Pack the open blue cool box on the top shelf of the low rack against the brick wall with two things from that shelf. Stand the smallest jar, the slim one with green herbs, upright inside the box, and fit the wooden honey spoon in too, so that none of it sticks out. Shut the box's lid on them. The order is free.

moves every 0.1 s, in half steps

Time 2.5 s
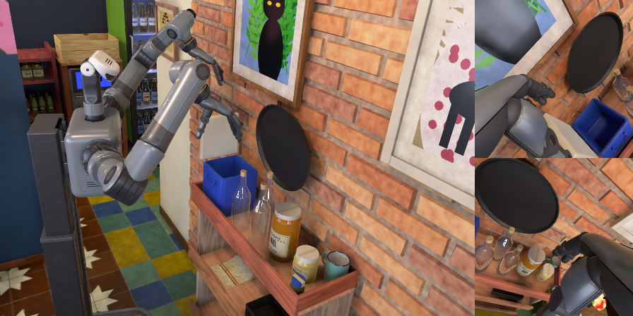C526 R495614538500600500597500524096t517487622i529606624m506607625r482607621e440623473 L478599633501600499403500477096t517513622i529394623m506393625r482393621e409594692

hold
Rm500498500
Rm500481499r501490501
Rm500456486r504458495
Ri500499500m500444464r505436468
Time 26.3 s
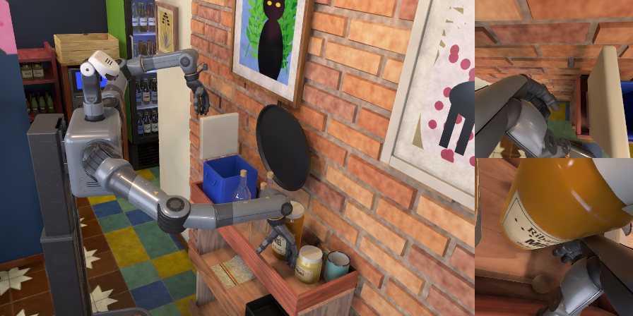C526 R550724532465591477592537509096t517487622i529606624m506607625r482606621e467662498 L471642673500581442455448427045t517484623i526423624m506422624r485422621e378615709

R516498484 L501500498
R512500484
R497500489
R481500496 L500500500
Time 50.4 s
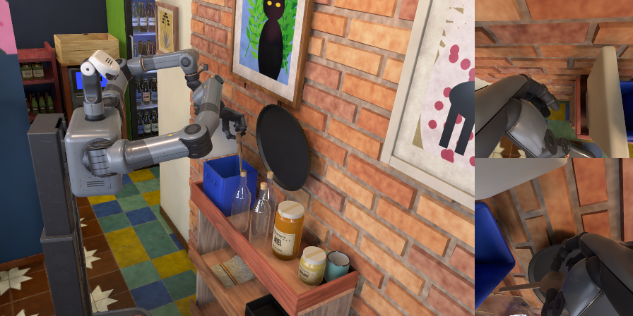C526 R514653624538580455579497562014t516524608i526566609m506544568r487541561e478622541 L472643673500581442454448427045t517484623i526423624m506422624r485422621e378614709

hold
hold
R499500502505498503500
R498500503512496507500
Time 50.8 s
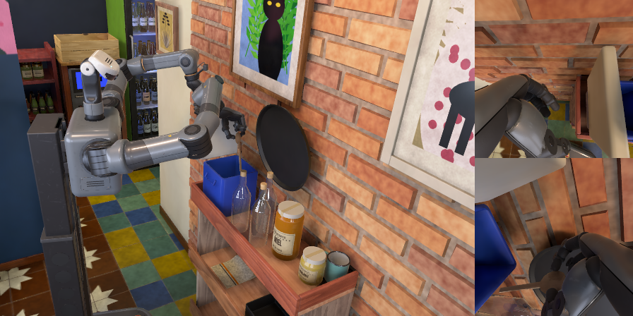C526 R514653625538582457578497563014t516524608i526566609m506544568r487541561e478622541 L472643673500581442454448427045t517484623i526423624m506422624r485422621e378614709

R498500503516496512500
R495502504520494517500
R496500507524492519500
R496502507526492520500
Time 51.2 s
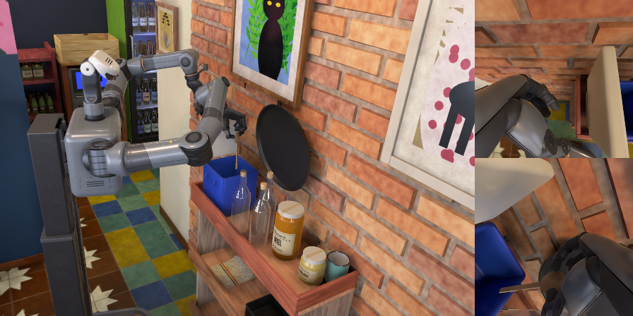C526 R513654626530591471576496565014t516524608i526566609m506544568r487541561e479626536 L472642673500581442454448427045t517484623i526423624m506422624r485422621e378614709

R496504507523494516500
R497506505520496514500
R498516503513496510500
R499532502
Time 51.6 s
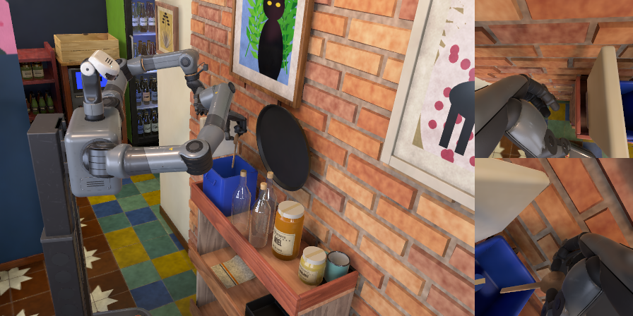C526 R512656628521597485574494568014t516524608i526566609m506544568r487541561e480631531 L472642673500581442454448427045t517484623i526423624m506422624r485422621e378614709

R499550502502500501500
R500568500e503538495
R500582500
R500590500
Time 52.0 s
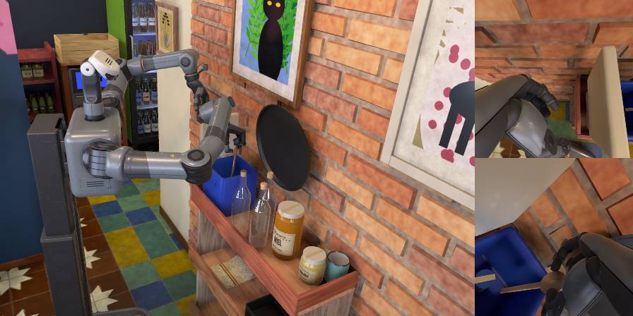C526 R512672628521597486574494568014t516524608i526566609m506544568r487541561e480638530 L472643673500581442454448427045t517484623i526423624m506422624r485422621e378614709

R500590500
R498586499
R498578499
R500568500
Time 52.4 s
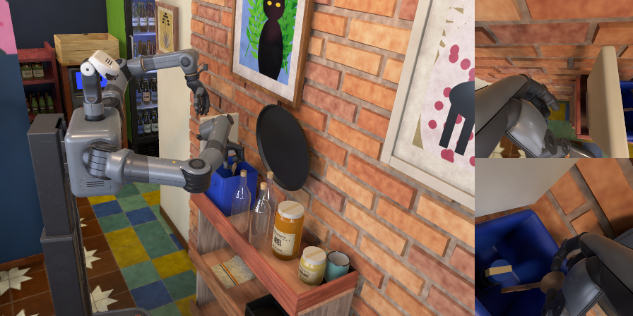C526 R511690628521597486573494568014t516524608i526566609m506544568r487541561e480645528 L472642673500581442454448427045t517484623i526423624m506422624r485422621e378614709

R500556500
R501548498e497528498
R500536500
R498526499
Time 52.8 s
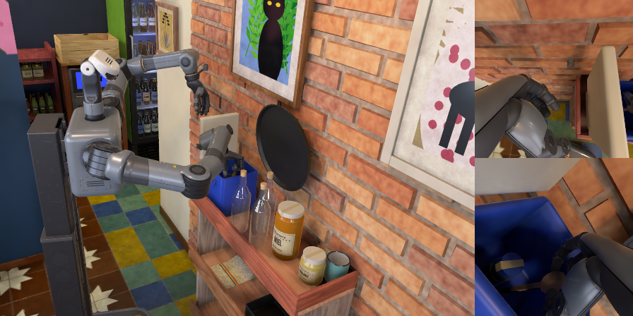C526 R511700628520597486573494568014t516524608i526566609m506544568r487541561e479651528 L472642673500581442454448427045t517484623i526423624m506422624r485422621e378614709

R498518499
R500512500
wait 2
Ri500498500
Rt500501500i500499500
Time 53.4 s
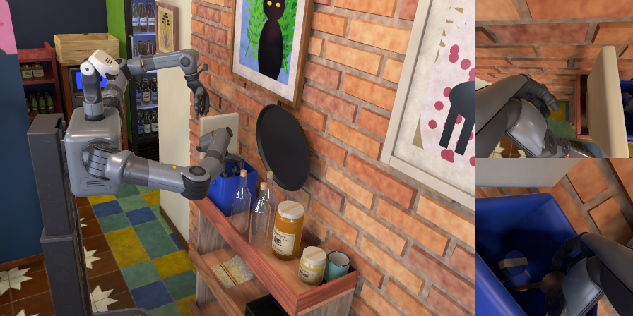C526 R511702628521597486573494568014t516524608i526566609m506544568r487541561e479652528 L472642673500581442454448427045t517484623i526423624m506422624r485422621e378614709

Rt500499500i500501500
Rt500498500i500501500
Rt500497500i500503500
Rt500497500i500503500
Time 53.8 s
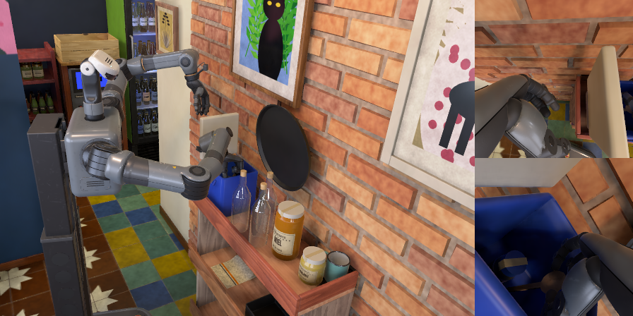C526 R511702628521597486573494568017t516522608i526567609m506544568r487541561e479652528 L472642673500581442454448427045t517484623i526423624m506422624r485422621e378614709

Rt500494500i500507500m500500501r500500501
Rt501495500i501507500m500499504r500499503
Rm500500506r500499504
Rm500500507r500499504
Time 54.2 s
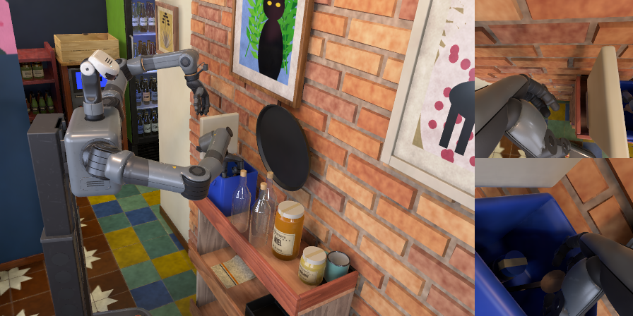C526 R511702628521597486573494568026t517517608i527575609m506543573r487540564e479652528 L472642673500581442454448427045t517484623i526423624m506422624r485422621e378614709

R500500500t500500499r500500503
R500490500m500501504
R500476500m500501503
R500456500m500500501
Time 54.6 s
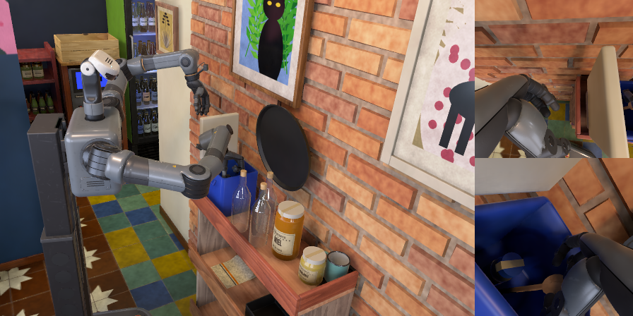C526 R511698628521597486573494568026t517517607i527576609m506544577r487540566e479651528 L472643673500581442454448427045t517484623i526423624m506422624r485422621e378614709

R500444500t500497501i500503500m500500499
R498438499t500492508i500508508m500500498
R498440499t500488514i501513515m500500498
R497448498499500502500t500489514i500509514
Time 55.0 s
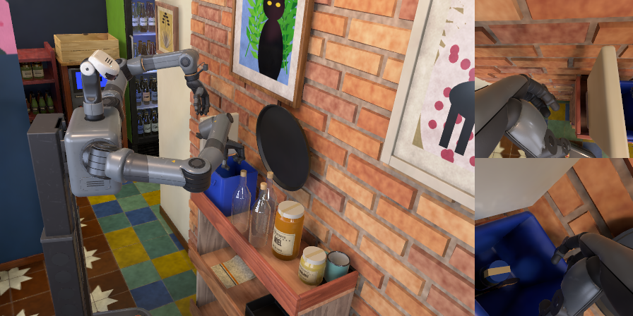C526 R511685628521597486573494568041t517508618i527587621m506544575r487540566e480645528 L472642673500581442454448427045t517484623i526423624m506422624r485422621e378614709

R492456498499502506500
R482466492498506515500i500501502
R470474487495510525500e501496510
R461482487492512530500
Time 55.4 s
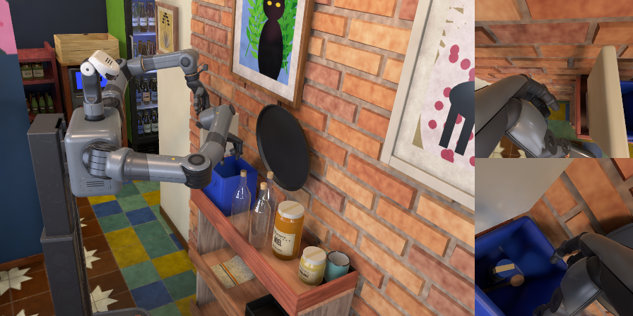C526 R506679626506598482577506564047t517503624i527589625m506544575r487540566e480642529 L472643673500581442455448427045t517484623i526423624m506422624r485422621e378614709

R455490485494514531500t500499500i500501500
R453498482494514531500
R450506478492514533500
R456508481494512531500
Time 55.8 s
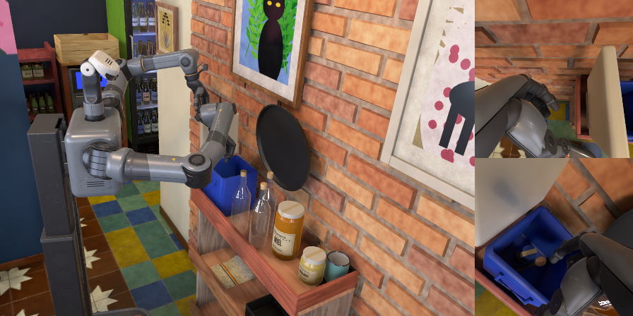C526 R495678622481596478579528554048t517502624i527590625m506544575r487540566e480642531 L472642673500581442454448427045t517484623i526423624m506422624r485422621e378615709

R462512485494510526500
R474524489495508516500
R487534495498504508500
R495540497
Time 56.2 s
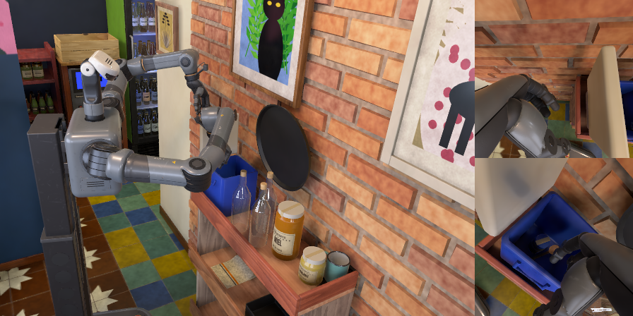C526 R489684620470593477578537550048t517502624i527590625m506544575r487540566e480646530 L472642673500581442454448427045t517484623i526423624m506422624r485422621e378615709

R497538498
R493528496
R490516494
R491508495
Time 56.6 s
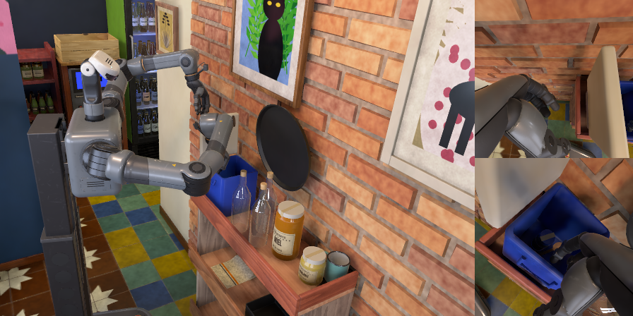C526 R488689619470593477578537550048t517502624i527590625m506544575r487540566e480648529 L472642673500581442454448427045t517484623i526423624m506422624r485422621e378615709

hold
hold
hold
R493500496
R484500491
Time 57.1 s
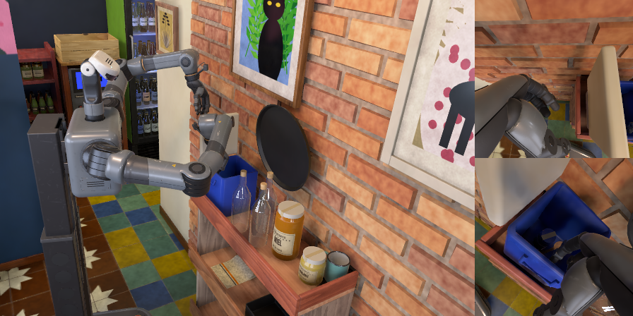C526 R487690618470593477578537550048t517502624i527590625m506544575r487540566e480649528 L472643673500581442454448427045t517484623i526423624m506422624r485422621e378615709

R484500488
R484498488e498508492
R483500490
R483500493i500497500
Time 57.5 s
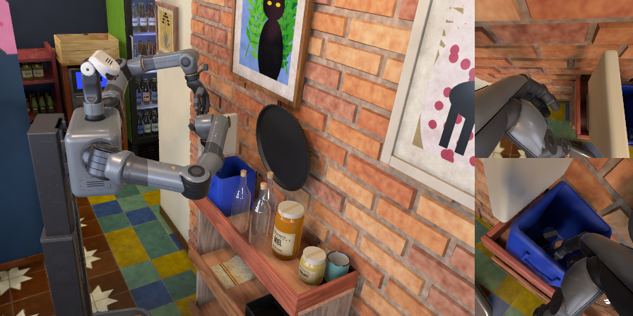C526 R484690616470593477578537550049t517502624i528592625m506544575r487540566e479650526 L472642673500581442454448427045t517484623i526423624m506422624r485422621e378614709

R490500494i500497500
R491500495i499496500
hold
hold
Ri499494501
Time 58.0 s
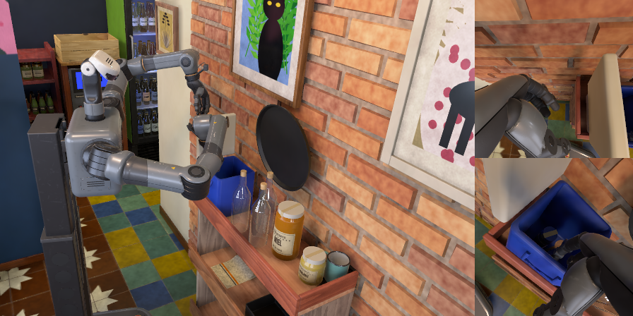C526 R482690616470593477578537550049t517502624i528592624m506544575r487540566e479650525 L472643673500581442455448427045t517484623i526423624m506422624r485422621e378614709

hold
R497496498i499493501
R500482500
R502466501i499492501
R503454502503500499500
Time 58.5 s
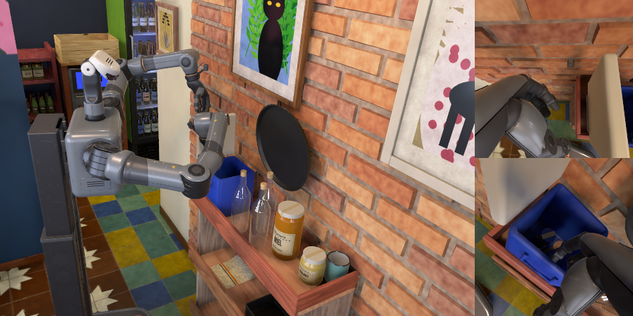C526 R483686616470593477578537550048t517502624i528591625m506544575r487540566e479648526 L472643673500581442455448427045t517484623i526423624m506422624r485422621e378614709

R504452500508502498500i499493500
R503460495513504498500i500498500
R499472486515504497500i500504499
R494486475518506497500
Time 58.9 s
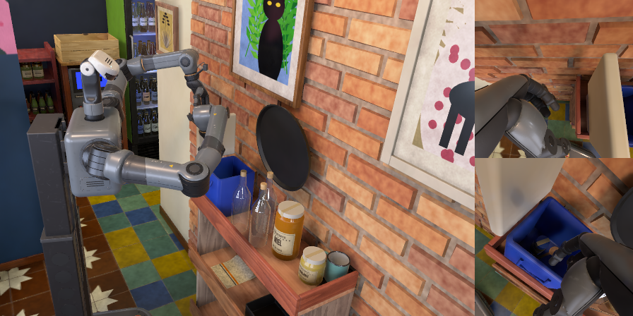C526 R483678615471595486580532551046t517502624i527586625m506544575r487540566e479646522 L471642673500581442454448428045t517484623i526423624m506422624r485422621e378614709

R490498466521508496500i500504500
R483512453525510496500i500502500
R479524441529512498500
R477538436529512498500
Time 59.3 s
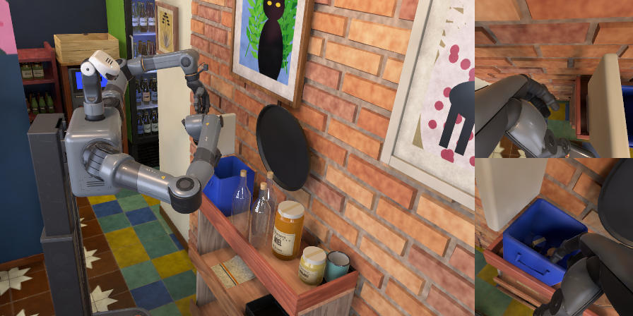C526 R480680606474596506584520550048t517502624i527590625m506544575r487540566e473651504 L472643673500581442454448428045t517484623i526423624m506422624r485422621e378614709

R481548438527514497500e428532393
R490560441524516498500
R501570447526518499500
R507572456525516501500
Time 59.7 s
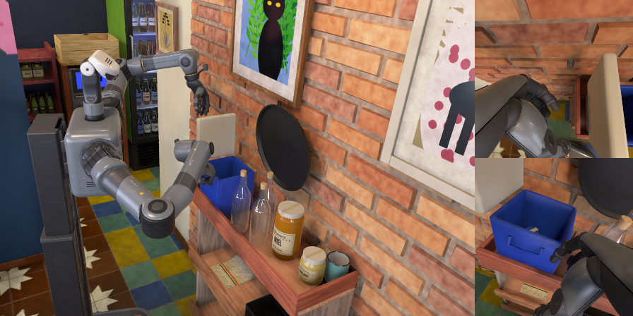C526 R478692594478593528590509542048t517502624i527590625m506544575r487540566e455656482 L472642673500581442454448428045t517484623i526423624m506422624r485422621e378614709

R512564463523514500500
R516550477522514499500
R519538491519512499500
R526524503517508498500 L505506496
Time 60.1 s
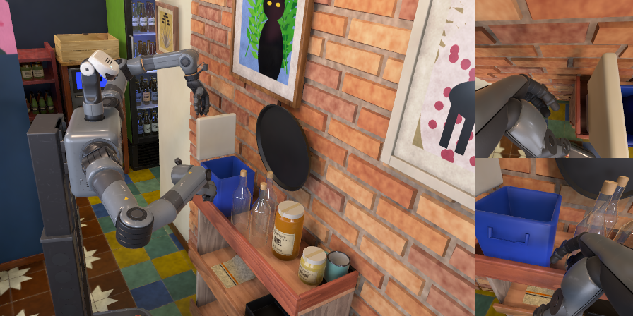C526 R481703589481587545594502534048t517502624i527590625m506544575r487540566e444657473 L471642673500581442454448427045t517484623i526423624m506422624r485422621e378614709

R531514514515506497500 L513512489
R534508522510504499500 L517518482499500497500
R533502526504502500500 L519520479
R530500524 L519518479
